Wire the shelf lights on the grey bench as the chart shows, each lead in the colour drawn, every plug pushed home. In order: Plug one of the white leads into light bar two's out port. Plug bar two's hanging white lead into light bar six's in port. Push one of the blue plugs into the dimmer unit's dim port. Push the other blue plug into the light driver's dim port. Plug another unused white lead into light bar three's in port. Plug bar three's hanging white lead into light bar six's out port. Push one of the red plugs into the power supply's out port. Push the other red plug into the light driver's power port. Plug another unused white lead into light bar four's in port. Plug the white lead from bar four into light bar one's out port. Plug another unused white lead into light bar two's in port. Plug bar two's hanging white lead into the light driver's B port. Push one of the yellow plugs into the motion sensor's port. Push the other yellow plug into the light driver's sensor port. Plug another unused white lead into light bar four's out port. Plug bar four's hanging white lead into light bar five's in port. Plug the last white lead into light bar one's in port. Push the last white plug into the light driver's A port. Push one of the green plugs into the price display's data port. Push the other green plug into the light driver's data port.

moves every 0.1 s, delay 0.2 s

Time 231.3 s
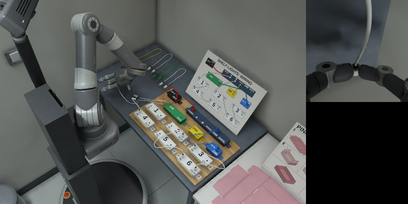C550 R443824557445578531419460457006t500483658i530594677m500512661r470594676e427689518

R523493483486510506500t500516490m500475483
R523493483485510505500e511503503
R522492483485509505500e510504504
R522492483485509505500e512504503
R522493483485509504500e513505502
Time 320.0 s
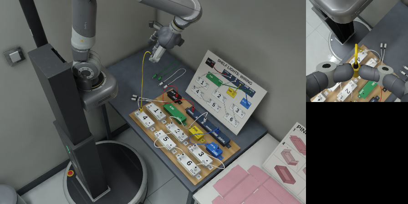C550 R498715492448585501512506599006t500483658i530594676m500512661r470595676e439627494

R501501457496481504500
R500501457496481505500
R500501457495482505500
R501501457495482506500
R500502457496482507500
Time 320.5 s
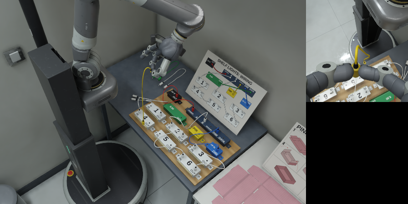C550 R497715468445580478478511597006t500483658i530594676m500512661r470595676e443628493

R500503456496483508500
R500505457496483508500
R501510458497483508500
R501516461498484507500
R501522465499485506500
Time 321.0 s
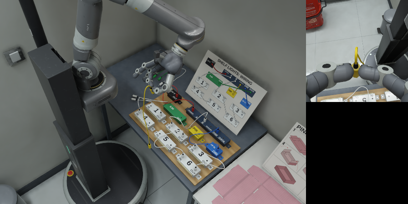C550 R497718444444571457447509584006t500483658i530594676m500512661r470595676e447629492

R501525469500487505500
R501527474500488504500
R501531477501488502500
R501537479502488501500
R502542482503489500500e514506490
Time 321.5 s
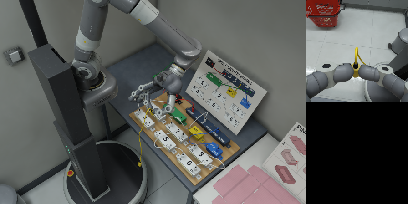C550 R496732428448566446428501570006t500483658i530594676m500512661r470595676e454631490

R503548488504491499500
R505550495505492497500
R509550502505492496500
R512547508504493496500
R516544512503494496500
